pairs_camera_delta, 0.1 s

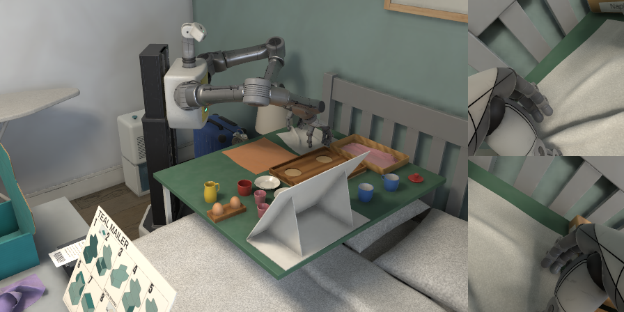R 391 -62 2152, 0 89 46, 91 -19 37, 62, tips 12 12 134, 24 90 135, 7 90 135, -12 90 131. L 308 -146 2309, 0 89 46, -93 18 -33, 45, tips 14 -20 134, 25 -82 135, 6 -82 135, -11 -82 131. Base. Camera 978, -1 -88 -47

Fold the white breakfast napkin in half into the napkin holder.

R: position x=+3 y=+3 z=+3 rotation rx=+0.0 ry=+0.0 rz=+0.1 grip=+1 thumb thumb_x=+0 thumb_y=+0 thumb_z=+0 index index_x=+0 index_y=+0 index_z=+0 middle middle_x=+0 middle_y=+0 middle_z=+0 ring ring_x=+0 ring_y=+0 ring_z=+0 | L: position x=+2 y=+3 z=+2 rotation rx=-0.2 ry=+0.0 rz=+0.2 grip=+1 thumb thumb_x=+0 thumb_y=+0 thumb_z=+0 index index_x=+0 index_y=+0 index_z=+0 middle middle_x=+0 middle_y=+0 middle_z=+0 ring ring_x=+0 ring_y=+0 ring_z=+0 | base forward=+0 left=+0 turn_left=+0.0
